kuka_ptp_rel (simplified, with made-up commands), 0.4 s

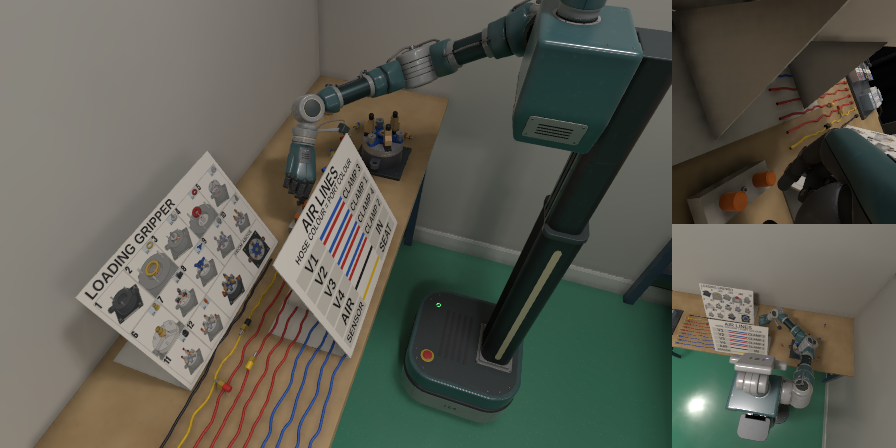R joints 57 10 -71 63 89 -60 -87, 564 136 88, 28 15 -95, -49 87 -1, 17, tips 15 24 124, 15 69 125, 7 44 74, -10 40 66, -21 39 60. Torso joints 813. Base. Camera 189 899 884, 23 -64 -73, -94 -33 0

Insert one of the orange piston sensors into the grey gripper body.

PTP_REL {A1 -3.20, A2 0.83, A3 0.09, A4 -0.78, A5 -0.21, A6 1.47, A7 -2.89}
GRIP(13.5)
SET_thumb({thumb_x -0.2, thumb_y 3.8, thumb_z -0.6})
SET_index({index_x 0.1, index_y -4.2, index_z 0.0})
